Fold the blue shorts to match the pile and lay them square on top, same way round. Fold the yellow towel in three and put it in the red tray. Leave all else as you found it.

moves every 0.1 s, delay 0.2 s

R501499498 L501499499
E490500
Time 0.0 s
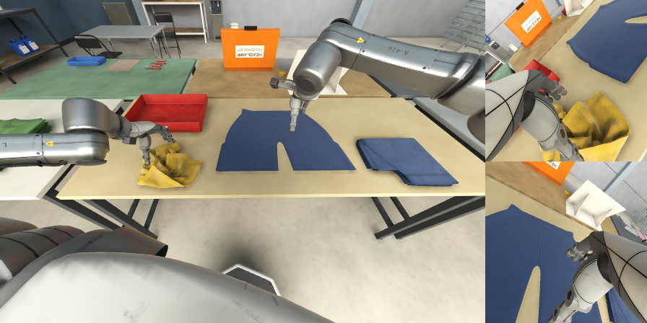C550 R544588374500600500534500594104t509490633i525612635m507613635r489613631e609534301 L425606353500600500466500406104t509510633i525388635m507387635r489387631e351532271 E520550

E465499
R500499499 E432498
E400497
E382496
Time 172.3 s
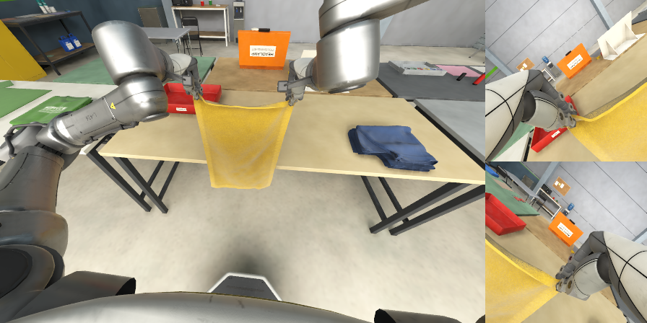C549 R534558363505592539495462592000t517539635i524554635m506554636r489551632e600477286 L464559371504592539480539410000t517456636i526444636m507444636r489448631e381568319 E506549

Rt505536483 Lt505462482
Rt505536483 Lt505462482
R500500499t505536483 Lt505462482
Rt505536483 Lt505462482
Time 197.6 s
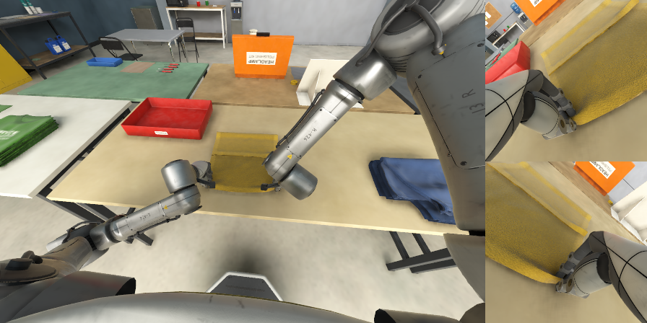C549 R534640340500600503506497600003t517539636i525557636m507559636r489554632e565513325 L462640345500600502490502401004t517461635i525441635m507442636r489445632e387623280 E506549

R501502499t504530489i496483495m499494497 Lt503474490i498512495m499505496
Rt505539482i495478491m499491495 Lt504465485i497517493m499507495
Rt505538482 L500503498500500500500t504468485
Rt505538482 Lt504469486
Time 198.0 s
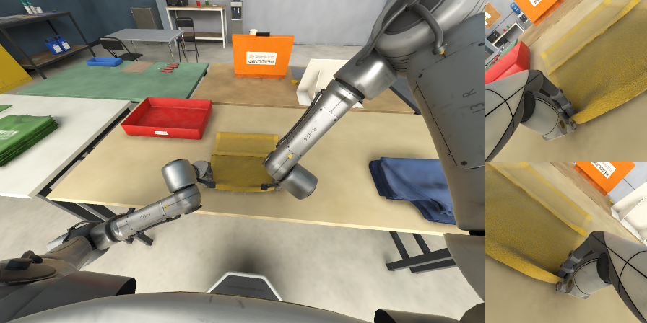C549 R534640340501600503506497600001t517540635i525556636m507558635r489552632e565513325 L462640345500600502490502401001t517460634i525442634m506443635r489447632e387623280 E506549

Rt505537482 Lt504470485
Rt505537482 Lt504469485
Rt505537482 Lt504469485m499510495
Rt505537482 Lt504469485
Rt505537482 Lt504470485
R500498501t505537482e506500500 L500499501t503470486
R500489504499499501500t505537482e516494496 L501490504498500501500t503470486
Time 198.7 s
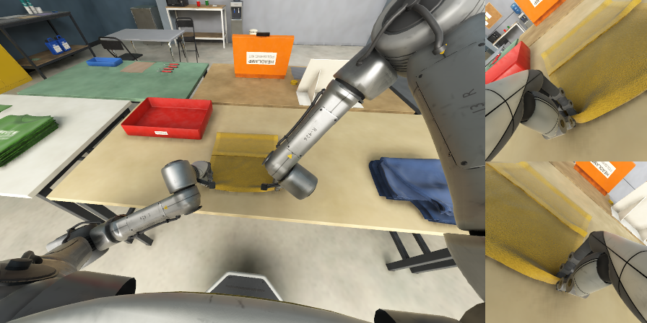C549 R534640340500600503506497600000t517541635i525555636m506558635r489552632e565513325 L462640345501600503490503401000t517457634i526443635m505442635r489447632e387623280 E506549

R501482507t505537482e519486492 L501482507t503470486
R502478508498500500500t505537482e517482490 L502477508498500501500t503471486
R501478508t505537483e518485491 L502478508t503471486
R500478510t505537483e517486491 L502478509t503471486m501510496
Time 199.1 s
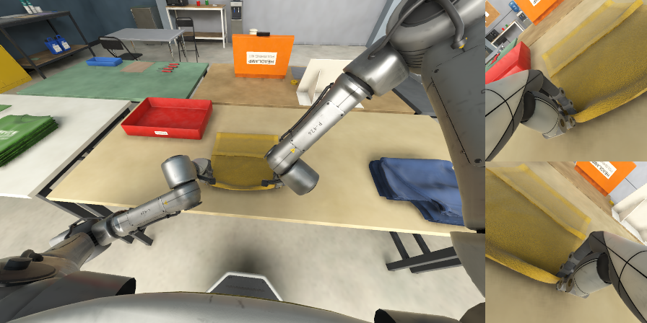C549 R534636342500600502506498600000t517541635i525555636m506558635r489552632e570510323 L463637346500600501490501401000t518456633i527443635m505442635r489447632e388622283 E506549

R502480511t505537483e510486491 L502479511t503471486
R502480512500500501500t505537483e504482490 L502479512t503471486i495516493r500501500
R502480512t505537483 L501479513t503471486
R502480513t505537483 L502480513t503471486
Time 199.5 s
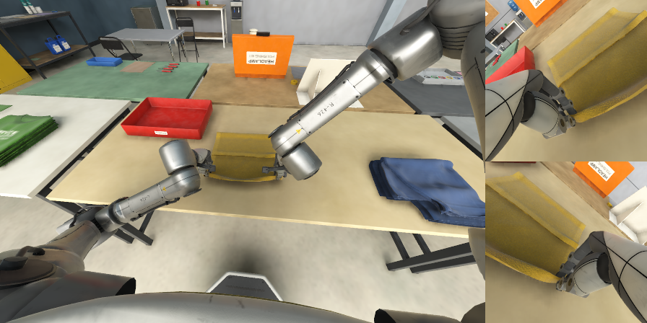C549 R534627347500600500506500600000t517541635i525556636m506558635r489552632e576501318 L463627351499600500490500401000t518456633i527443635m507442635r489447632e390617293 E506549

R502480514t505537483e504486491 L502480514t503470486
R502482515t505537483e511493493 L502482514t503470486
R502483515t505537482e513496494 L502482515t503470486i495517492m499511495
R503484515t505537482e512497495 L503484515t503470485
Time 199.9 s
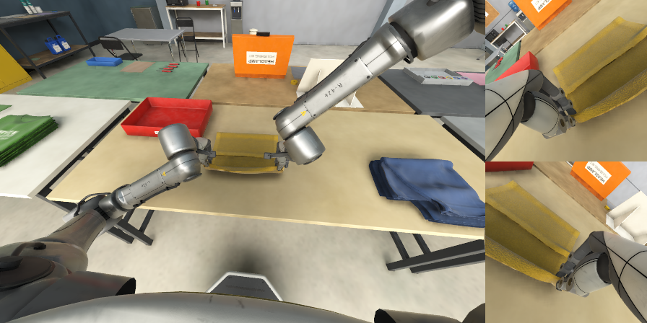C549 R534620352500600500506500600000t517542636i525556636m506558635r489552632e577496315 L464620356499600499490499401000t518456633i526443635m507442635r489448632e392614299 E506549

R502485516t505537482m500490495e514500496 L503485516t503470486
R502486517t505537482e513502497 L502485517t503471486i501519492
R502487517t505537482e507500497 L502486518t503470485
R502487518t505537482e506500498 L501487518t503471486
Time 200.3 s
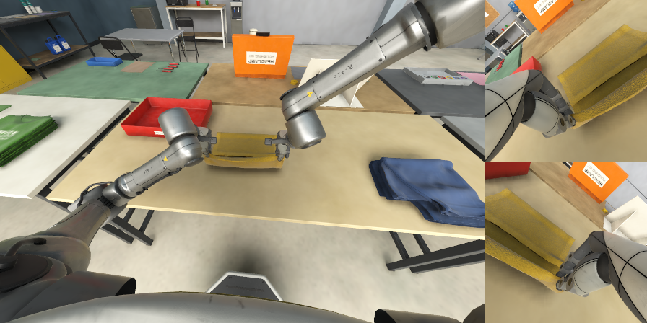C549 R535613360500600500506500600000t517542635i525556636m507558635r489552632e583494312 L464613364499600499490499401000t518455634i520441635m506443635r489448632e395609307 E506549

R502487519t505537482e511506500 L502487519t503470486r500501500
R502488520t505537482e512509501 L502488519t503470486
R504490520t505537482 L503489520t503470486
R503490520t505537482 L503489521t503470485m500511494
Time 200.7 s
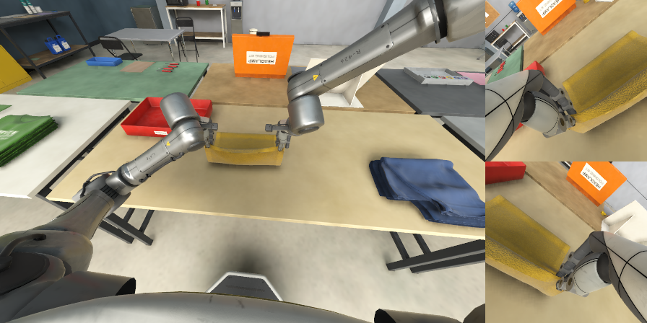C549 R536607368500600500506500600000t517542635i525556636m507558635r489552632e587495311 L465608372499600499490499401000t518455634i526443635m506443636r489448632e398605312 E506549

R502492516t505537482 L502491517t504470485m500512494
R501495508t505537482 Lt504470485
R500498501t505537482 Lt503470485
Rt505537482 L500499498t504470485
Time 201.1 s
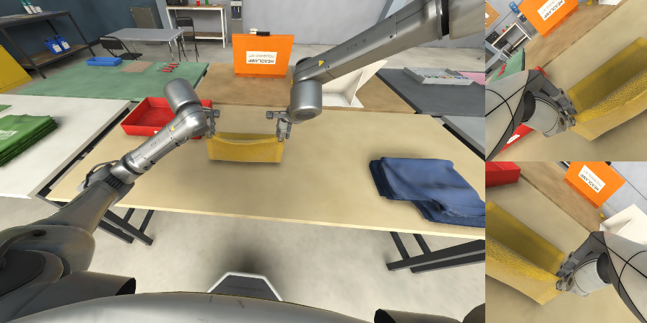C549 R536604375500600500506500600000t517542635i525556636m507558635r489552632e588495311 L466604379499600499490499401000t518455634i526442635m507442636r489449632e400601315 E506549

Rt505537482 Lt504470485
Rt505537482 Lt504470485
Rt505537482 Lt504470485
R500501498t505537482 Lt504470485
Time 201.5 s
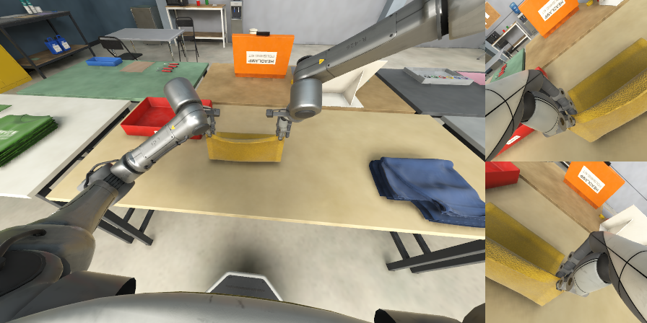C549 R536604376500600500506500600000t517542635i525556636m507558635r489552632e588495311 L466604380499600500490500401000t518455634i526443635m508442636r489449632e400601316 E506549

R500501498t505537482 Lt504470485
Rt505537482 Lt504470485
Rt505537482 Lt504470485
Rt505537482 Lt504470485
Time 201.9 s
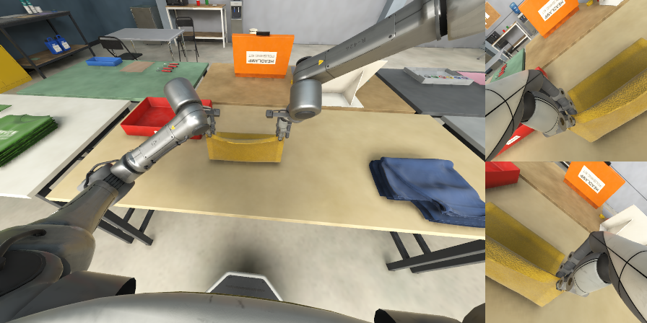C549 R536604375500600500506500600000t517542635i525556636m507558635r489552632e588496311 L466604380499600500490500401000t518455634i526443635m508442636r489449632e400601316 E506549

Rt505537482 Lt504470485
Rt505537482 Lt504470485
Rt505537482 L500499499t504470485
Rt505537482 Lt504470485
Rt505537482 Lt504470485
Rt505537482 Lt504470485
Rt505537482 Lt504470485
Rt505537482 Lt504470485
R501502504498500500500t505537482 L501502504499500500500t504470485
R501506511496500500500t505537482 L502506511496500500500t504470485
R502510517495500500500t505537482 L502510517495500500500t504470485
R502511519495500501500t505537482 L502510519495500500500t504470485
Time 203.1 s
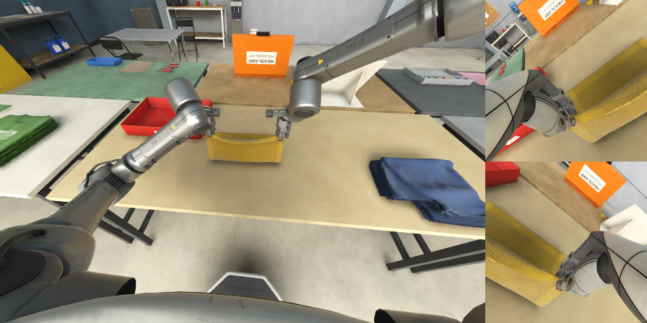C549 R536605377500600498506502600000t517542635i525556636m507558635r489552632e588496312 L466605381499600499490498401000t518455634i526443635m508442636r489449632e400601316 E506549

R503511518494500501500t505537482 L502511519495500501500t504470485
R502510517495500501500t505537482 L502510518495500501500t504470485
R502510516495500501500t505537482 L502510517495500500500t504470485
R502511517495500501500t505537482 L502510517495500500500t504470485
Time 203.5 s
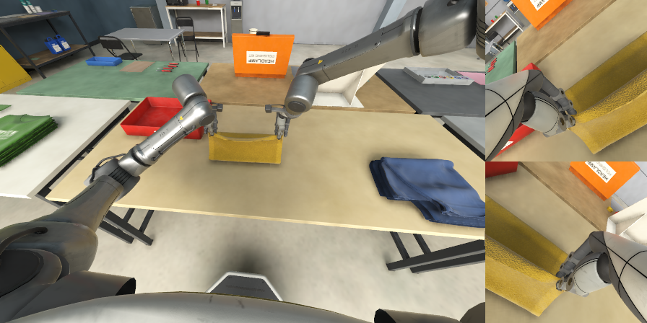C549 R537610384499599490506510599000t517542635i525556636m507558635r489552632e588504315 L467610389498599490490490401000t518455634i526443635m508442636r489449632e404600319 E506549

R502512517495500501500t505537482 L501511517495500500500t504470485
R502512517495500501500t505537482 L501512517495500501500t504470485
R502512516495501500500t505537483 L502511517496500500500t504470485
R502512516495501500500t505537483 L502511516496500500500t504470485
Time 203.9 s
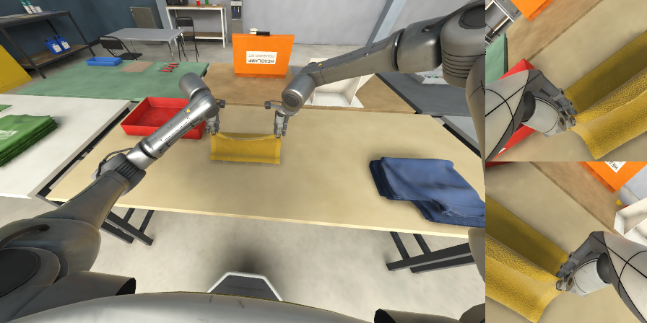C549 R538615392498598481506519598000t517542636i525556636m507558635r489552632e588517320 L467616397498598481490481402000t518455634i527443635m508442636r489449632e409597323 E506549

R501512516496500501500t505537483 L501512516496500500500t504470485
R501512516496500501500t505537482 L501512516496500501500t504470485
R502513516496500501500t505537482 L502512516496500501500t504470485
R502513516496500500500t505537482 L502512516496500501500t504470485
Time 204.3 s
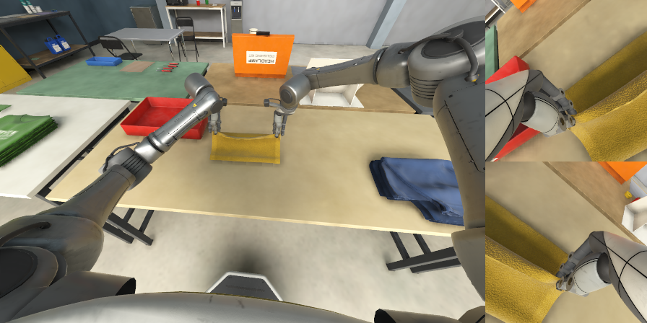C549 R538620398498597475506525597000t517542636i525556636m507558635r489552632e587525323 L468620403498597475490475404000t518455634i527443635m508442636r489449632e413595325 E506549

R502513516497500500500t505537482 L502513516497500500500t504470485
R501513515497500500500t505537482 L502513515497500500500t504470485
R501514515496500501500t505537482 L501513515496500500500t504470485
R502514515496500501500t505537482 L501513515496500501500t504470485
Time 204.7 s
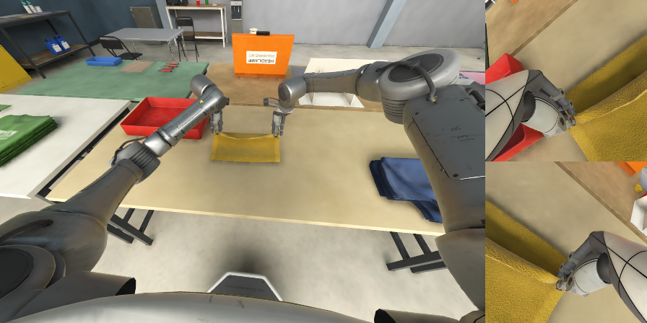C549 R539626405497595469506532595000t517542636i525556636m507558635r489552632e582536327 L468626410497595469490469406000t518455634i527443635m508442636r489449632e419592329 E506549

R502515515496500500500t505537482 L501514515496500501500t504470485
R502514515497500500500t505537482 L502514515497500500500t504470485
R500510509498500500500t505537482 L501510510498500500500t504470485
R500504502499500500500t505537482 L501504504t504470485
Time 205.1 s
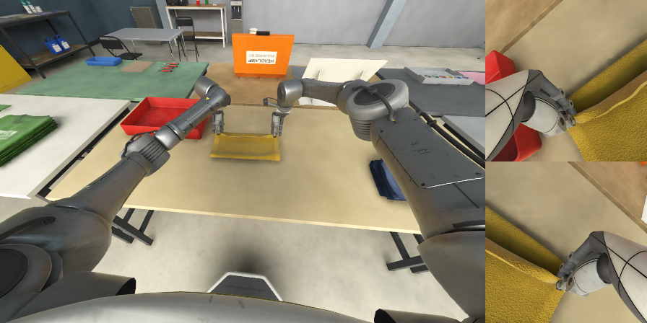C549 R539632412497592462506538592000t517542636i525556636m507558635r489552632e573549329 L469632416496593462490462408000t518455634i527443635m508442636r489449632e427588332 E506549

Rt505537482 L500499499t504470485
Rt505537482 Lt504470485
Rt505537482 Lt504470485
Rt505537482 Lt504470485
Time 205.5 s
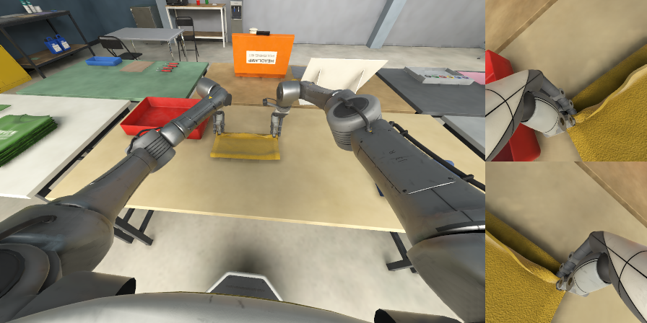C549 R540634414496592460506540592000t517542636i525556636m507558635r489552632e565557329 L469634419496592461490461408000t518455634i527443635m508442636r489449632e432585334 E506549

Rt505537482 Lt504470485
R501498495t505537482 Lt504470485
Rt505537482 Lt504470485
Rt505537482 Lt504470485
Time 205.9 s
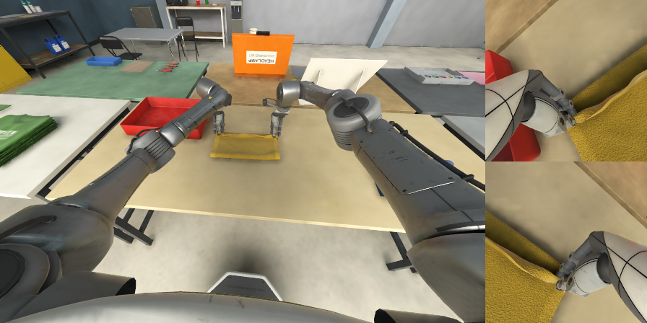C549 R540634414496592461506540592000t517542636i525556636m507558635r489552632e566557329 L469634419496592461490461408000t518455634i527443635m508442636r489449632e431585334 E506549

Rt505537482 Lt504470485
Rt505537482 Lt504470485
Rt505537482 Lt504470485
Rt505537482 Lt504470485
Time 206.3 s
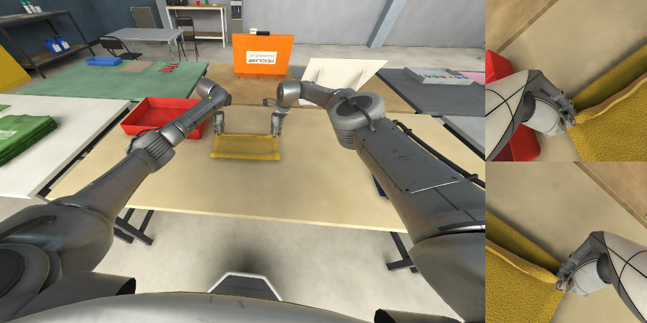C549 R540634414496592461506539592000t517542636i525556636m507558635r489552632e566556329 L469634419496592461490461408000t518455634i527443635m508442636r489449632e431585334 E506549

Rt505537482 Lt504470485
Rt505537482 Lt504470485
Rt505537482 Lt504470485
Rt505536483i496480491m499491496 Lt503471485i495517492m498512494r500499500
Rt503524489i498488495m499496498r500505500 Lt502481491i496510495m498505496r500494500
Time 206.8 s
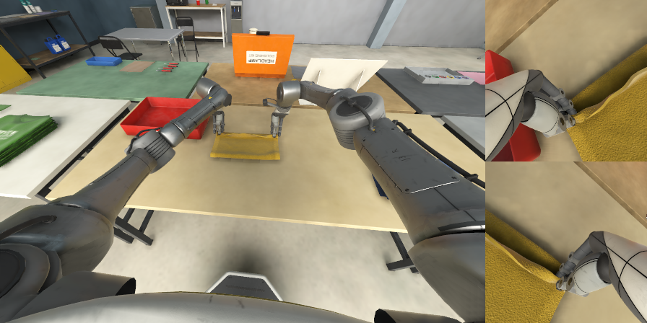C549 R540634414496592461506539592000t517542636i525556636m507558635r489552632e566556329 L469634419496592461490461408000t518455634i527443635m508442636r489449632e431585334 E506549

Rt500504496i500506500m499506499r500515501 Lt499500498i498497499m499495499r500490500
Rt499491498i501512499m500511500r500517500 Lt498512500i500489500m500489499r500487500
Rt498489499i499512499m500512501 Lt498515501i499489500m500489500r500491499
Rt498487500i499511498r500506499 Lt497515501i499490500m500491500r500491500
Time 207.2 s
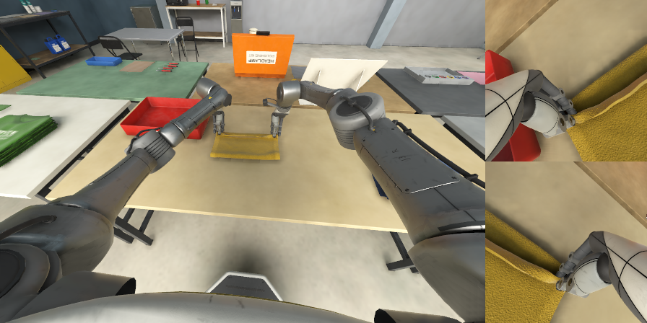C549 R540634414496592461506539592000t517541635i525557636m506559635r489557632e566556329 L469634419496592461490461408000t518455633i526441635m506441635r489444632e431585334 E506549

Rt499495501i500505500m500503501 Lt499506501i499496500m500497500r500494500
Ri500501501 Lt500500501
Rt500503500i500502501m500499500r500499500 Li500501500r500498500
Rt501509498i500498499m500497499r500496500 Lt501494499m500501500r500502500
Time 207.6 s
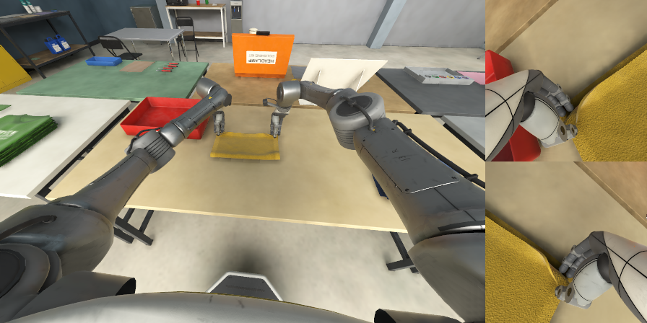C549 R540634414496592461506539592024t515530634i524571634m506570636r489569631e566556329 L469634419496592461490461408025t515470634i525429635m506430635r489432631e431585334 E506549

Rt501513497i500495498m500495498r500495500 Lt501490497i499504499m500503499r500505500
Rt501508498i500496499m500497499 Lt501492498
R500498497501500500500t500503500 Lt500497499i500502500m500501500
R500498497503500500500t499498501i500501501 L500498498502500500500t499501501
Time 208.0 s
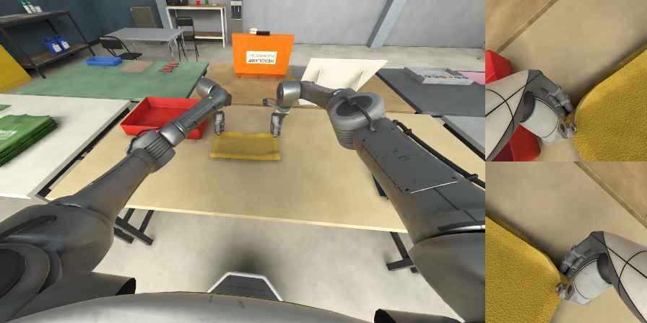C549 R540634414496592461506539592011t517540632i525568634m507567634r489566631e566556329 L469634419496592461490461408015t517463633i524432635m506432634r489434631e431585334 E506549

R501497497505500500500t499496501 L500497498505499500500t499503501i501499501
R501497498506501500500t499497501r500499500 L500497499506499500500i500499500
R500497500507501500500 L501497500506500500500r500501500
R500497503507500499500t499498501i500501500 L501498503506500500500
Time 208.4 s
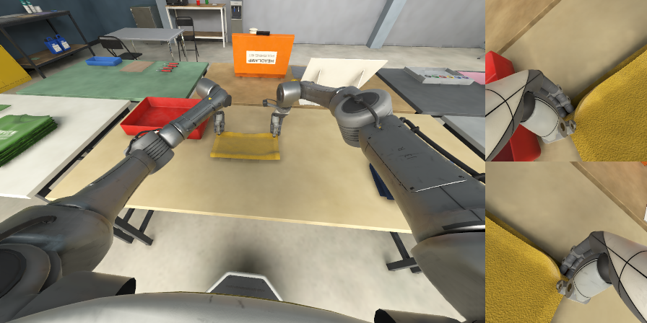C549 R540634414497593464506536593012t517540633i525568635m507566635r489565631e570554329 L469634419497593464491464407014t516462633i525432635m506432635r489435631e430587333 E506549

R501498504506500499500r500499500 L501499505506500499500t500501500
R501498506506500500500 L501499507506500499500
R501499506507500500500m500500501 L501499508506500499500t499505501i500499501m500499501r500494500
R501498506507500499500t500499500 L501499508507500499500
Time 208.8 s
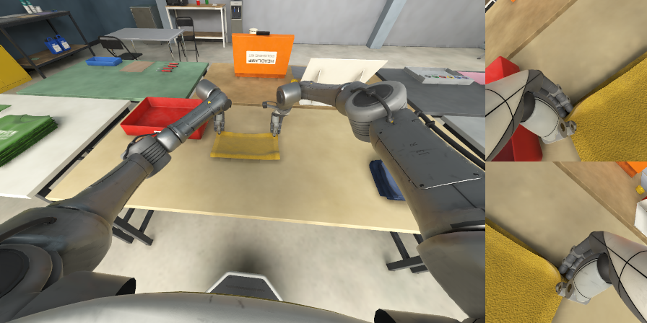C549 R540633416497596473507528596015t516537634i525569635m507566634r489564631e573550329 L469633421497596472491472404015t516464634i524432635m506432635r489436631e427589332 E506549

R501498506506500499500t499496500m500503500r500507500 L501498507507500499500
R500497506506500499500m500503500 L501498507506500500500r500498500
R500497506506500500500 L500497507506500500500
R501496504506500500500 L501496505506500499500
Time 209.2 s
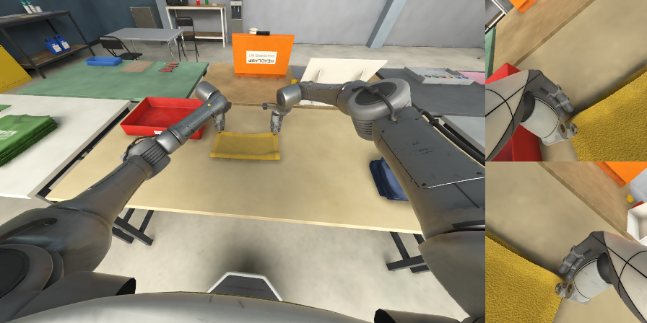C549 R540633420498598481507519598017t516535634i525569635m507567635r489564631e574549329 L470633425498598481490481402021t515468634i525431636m506431636r489431631e427590331 E506549

R501496502506500500500t500499500 L501495503506500499500e497500499
R500493501505500499500 L501493501505500500500
R500492500503500499500 L500492500503500500500
R500490498502500500500 L500490499502500500500
